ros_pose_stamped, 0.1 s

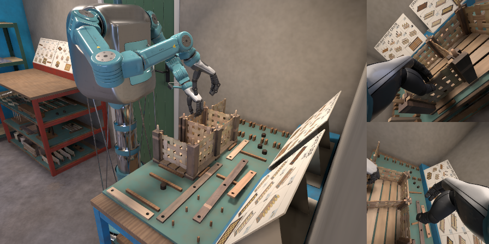R 478 -102 355, 0 0 -100, 82 58 0, 50, tips 15 14 125, 21 79 126, 4 79 126. L 372 101 160, 4 -3 -100, -96 29 -4, 12, tips 15 -33 125, 23 -60 126, 6 -60 126. Base. Camera 744 -1001 655, -33 84 -43, 93 37 2
right_pose: {position: {x: 0.4780, y: -0.1017, z: 0.3548}, orientation: {x: -0.459, y: -0.888, z: 0.000, w: 0.003}}
right_gripper: {position: 0.0500}
right_thumb: {thumb_x: 0.0151, thumb_y: 0.0140, thumb_z: 0.1247}
right_index: {index_x: 0.0209, index_y: 0.0789, index_z: 0.1256}
right_middle: {middle_x: 0.0045, middle_y: 0.0790, middle_z: 0.1258}
left_pose: {position: {x: 0.3722, y: 0.1006, z: 0.1602}, orientation: {x: -0.597, y: 0.802, z: -0.021, w: 0.007}}
left_gripper: {position: 0.0118}
left_thumb: {thumb_x: 0.0147, thumb_y: -0.0332, thumb_z: 0.1247}
left_index: {index_x: 0.0231, index_y: -0.0599, index_z: 0.1257}
left_middle: {middle_x: 0.0065, middle_y: -0.0601, middle_z: 0.1259}
base: {forward: 0.0000, left: 0.0000, turn_left: 0.000}

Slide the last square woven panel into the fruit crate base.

right_gripper: {position: 0.0498}
right_thumb: {thumb_x: 0.0149, thumb_y: 0.0142, thumb_z: 0.1247}
right_index: {index_x: 0.0209, index_y: 0.0791, index_z: 0.1256}
right_middle: {middle_x: 0.0045, middle_y: 0.0790, middle_z: 0.1257}
left_pose: {position: {x: 0.3724, y: 0.1006, z: 0.1603}, orientation: {x: -0.597, y: 0.802, z: -0.021, w: 0.007}}
left_gripper: {position: 0.0153}
left_thumb: {thumb_x: 0.0147, thumb_y: -0.0312, thumb_z: 0.1247}
left_index: {index_x: 0.0241, index_y: -0.0614, index_z: 0.1258}
left_middle: {middle_x: 0.0064, middle_y: -0.0622, middle_z: 0.1259}
